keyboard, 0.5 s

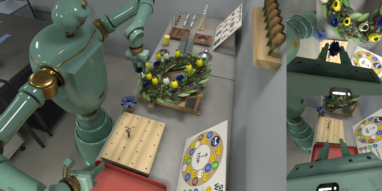R -183 717 285, 40 57 72, 90 -39 -20, 34. L -24 678 787, 11 99 -5, 91 -12 -41, 35. Base. Camera 971, -1 75 67, 100 1 0

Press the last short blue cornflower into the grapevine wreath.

L> d56 r17 w75 k2 e3 l5 x4
